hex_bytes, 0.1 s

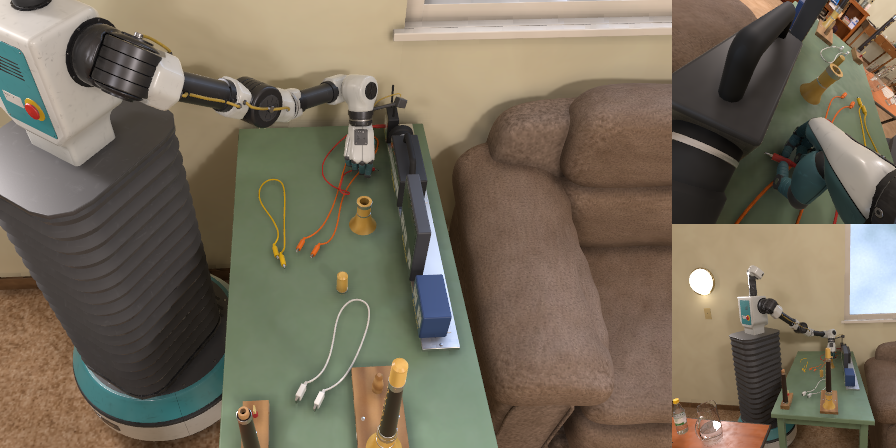R 98 1160 1178, 8 99 13, -5 14 -99, 0, tips 18 35 106, 19 55 108, 6 44 67, -10 40 59, -21 40 54. Base. Camera 1922, 1 76 65, 100 -1 0

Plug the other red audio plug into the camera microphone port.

7FD8017FB80D7FD802FFF8008008008008008008018007EB800800800800800800800800800
